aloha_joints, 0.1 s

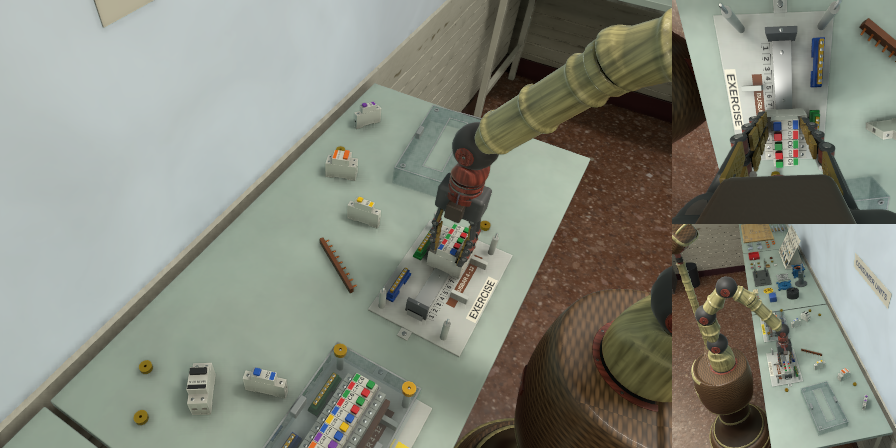R joints 21 -4 35 114 0 34 -99, 416 -147 85, 1 -1 -100, 98 -20 1, 53. Torso joints 245. Base. Camera 390 632 975, 23 -63 -74, -94 -34 0
[0.365, -0.071, 0.613, 1.985, -0.002, 0.602, -1.734, 0.40, 0.245, 0.000, 0.000, 0.000]

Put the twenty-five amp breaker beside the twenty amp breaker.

[0.364, -0.082, 0.603, 1.988, -0.002, 0.620, -1.733, 0.41, 0.246, 0.000, 0.000, 0.000]
